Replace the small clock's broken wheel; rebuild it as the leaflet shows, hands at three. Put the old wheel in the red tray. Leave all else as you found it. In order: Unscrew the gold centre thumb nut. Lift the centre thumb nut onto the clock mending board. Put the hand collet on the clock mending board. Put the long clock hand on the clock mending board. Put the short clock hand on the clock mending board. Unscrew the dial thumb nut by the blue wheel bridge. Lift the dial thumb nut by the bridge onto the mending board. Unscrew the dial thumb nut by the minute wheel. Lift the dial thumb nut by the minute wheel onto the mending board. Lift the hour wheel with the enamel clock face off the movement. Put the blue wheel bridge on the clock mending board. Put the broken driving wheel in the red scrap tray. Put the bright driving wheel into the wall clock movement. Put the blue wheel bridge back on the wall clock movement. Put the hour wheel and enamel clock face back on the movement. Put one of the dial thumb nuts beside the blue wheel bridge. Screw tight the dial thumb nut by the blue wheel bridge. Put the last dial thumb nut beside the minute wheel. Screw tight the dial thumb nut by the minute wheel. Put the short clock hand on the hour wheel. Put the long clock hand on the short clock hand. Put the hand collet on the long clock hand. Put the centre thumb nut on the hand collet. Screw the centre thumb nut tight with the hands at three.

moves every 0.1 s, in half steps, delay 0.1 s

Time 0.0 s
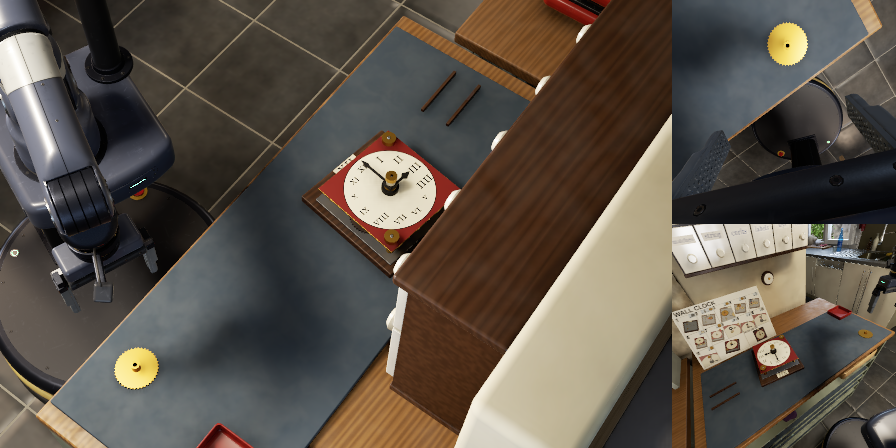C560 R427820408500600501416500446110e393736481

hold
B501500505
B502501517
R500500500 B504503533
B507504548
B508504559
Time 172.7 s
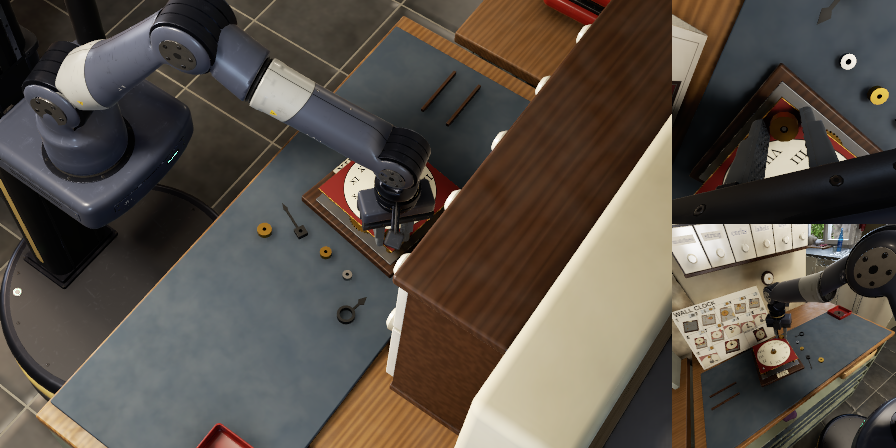C560 R529851446500600500405500468032e457760476

R499498499500388500500
R497498500500386500500
R497498500500388500500
R497498500500388500500
R497498500499386499500
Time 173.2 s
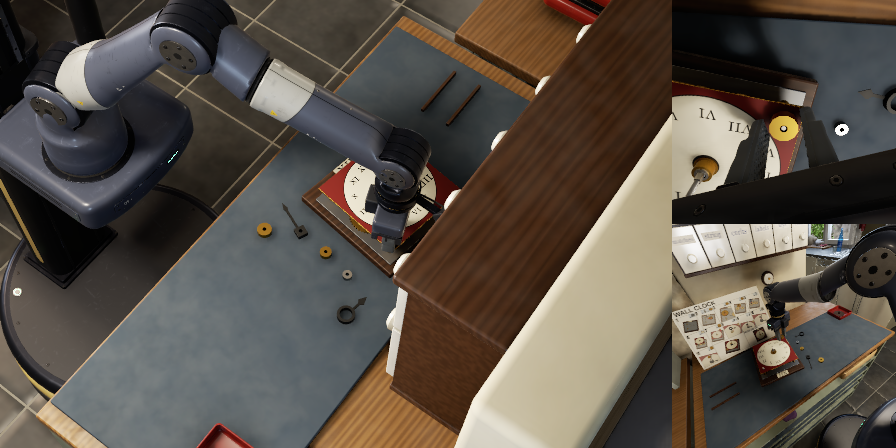C560 R529851446500600501483501402032e457761476

R497498500499386499500
R497498500500386500500
R497498500500388500500
R497498500500390500500
R497498500500396500486
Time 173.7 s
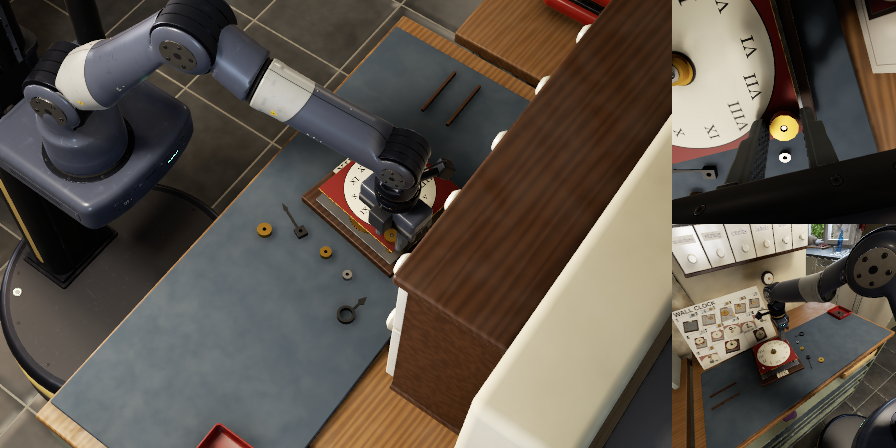C560 R529851446500600501572501430032e457761476

R497498500500434500500
hold
R497498500
R497498500500508500500
R497498500500548500493
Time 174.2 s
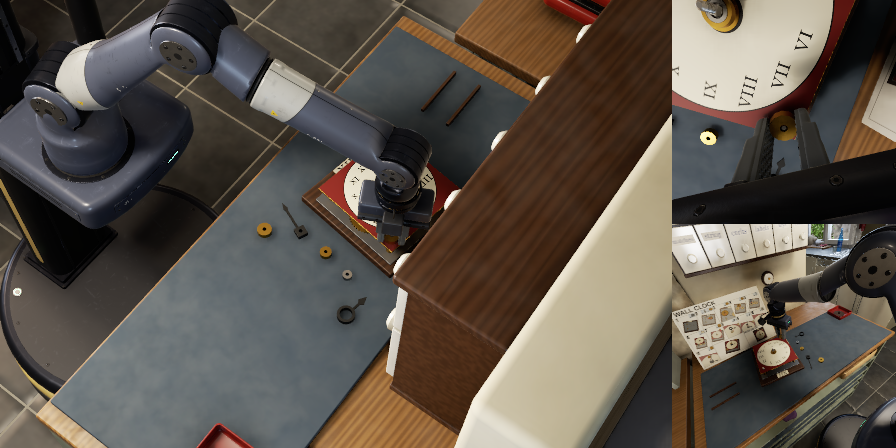C560 R529851446499600501599501484023e457761476

R497498500500590500504
R497498500500610500500
R497498500500612500500
R497498500500612500500
R497498500500614500500
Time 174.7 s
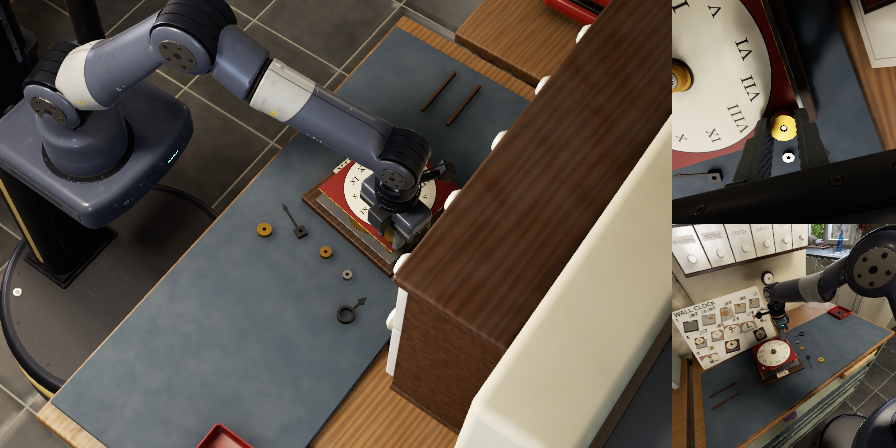C560 R529851446500600501559501419023e457761476

R497498500500612500500
R497498500500614500500
R497498500500614500500
R497498500500612500500
R497498500500612500500
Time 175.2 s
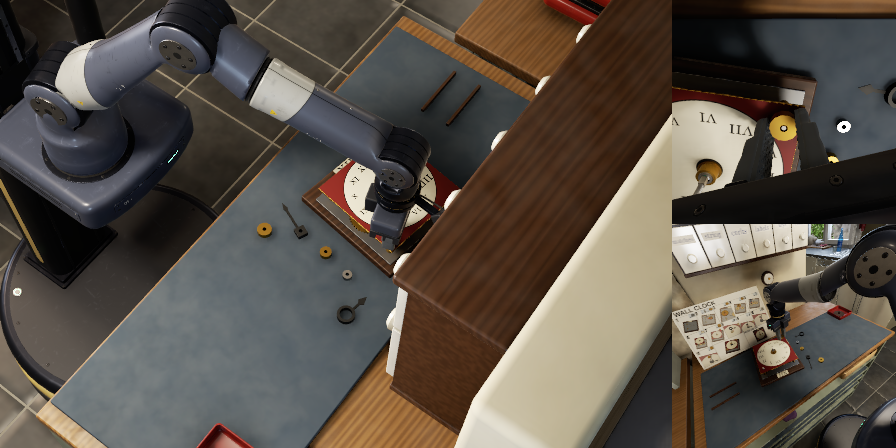C560 R529851446500600500457500410023e457761476

R497498500500614500500
R497498500500612500500
R497498500501614499500
R497498500501614499500
R497498500500614500500
